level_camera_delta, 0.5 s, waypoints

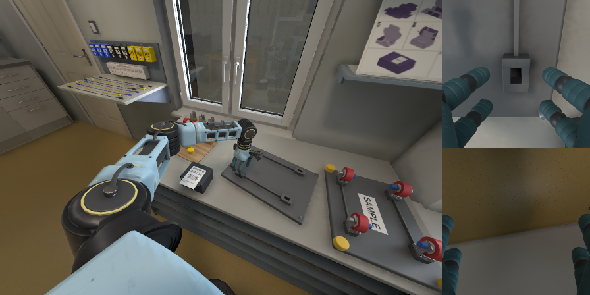R 326 691 -233, 0 100 0, 57 -1 82, 112, tips 19 -66 131, 19 66 131, -19 66 131, -19 -66 131. L 97 548 487, 0 100 0, -61 0 -79, 48, tips 19 32 131, 19 -32 131, -19 -32 131, -19 32 131. Base. Head 44 41. Camera 1290, 0 65 76, 100 0 0

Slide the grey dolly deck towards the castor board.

R500500500t500500500i500500500m500500500r500500500 L501543499501500499499t500500499i500501500m500501500r500499500 E499500
